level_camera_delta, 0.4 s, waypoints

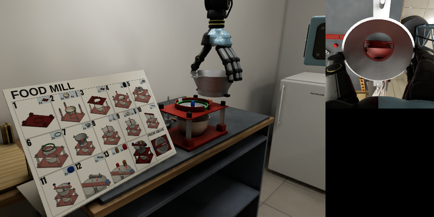R 207 154 977, 2 100 0, 68 -1 -73, 152, tips 0 -105 168, 30 94 175, 0 98 173, -30 94 176. Base. Camera 393, 0 29 96, 100 0 0

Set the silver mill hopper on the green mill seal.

R436464438499500500500t500515507i500492503m500490504r500492503 B500500500
